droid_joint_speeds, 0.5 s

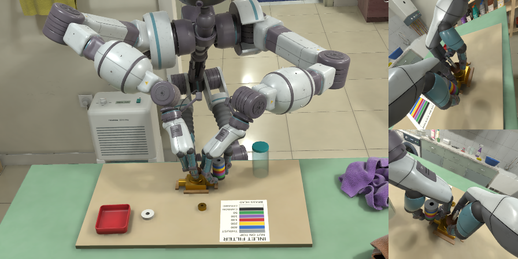R joints -10 136 40 111 75 -42 88, 804 -196 83, 5 22 -97, 98 -19 1, 16, tips 21 32 153, 23 83 155, 9 54 81. L joints 124 23 -80 86 88 -61 -2, 817 -121 59, 0 -1 -100, -43 90 -1, 29, tips 21 -33 153, 33 -81 154, 9 -84 154. Torso joints 273. Camera 2145 -396 1103, -83 13 -54, 20 98 -8

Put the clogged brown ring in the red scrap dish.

[0.07, 0.00, 0.02, -0.01, 0.12, -0.04, -0.09, 0.99, 0.002, 0.000, 0.000, 0.000, 0.000, 0.000, 0.000, 0.002, -0.003, 0.00, 0.00, 0.00, 0.00, 0.00, 0.00, 0.00, 0.88, 0.000, 0.000, 0.000, 0.000, 0.000, 0.000, 0.000, 0.000, 0.000, 0.000]
